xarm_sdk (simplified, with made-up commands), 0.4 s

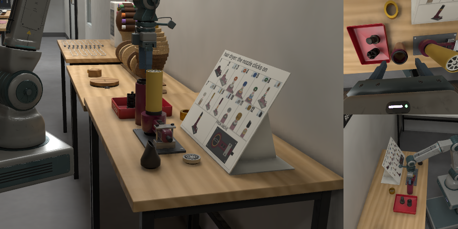R 492 -17 199, -1 -1 -100, -36 -93 1, 80. Base. Camera -388 -1275 471, 60 75 -27, 79 -62 3
arm.set_servo_cartesian([491.7, -17.4, 198.7, 179.4, 0.4, -21.1])
arm.set_gripper_position(615)
base.move(0.0, 0.0, 0.0)

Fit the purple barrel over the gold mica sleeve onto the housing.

arm.set_servo_cartesian([493.0, -13.8, 182.1, 179.6, 0.2, -21.1])
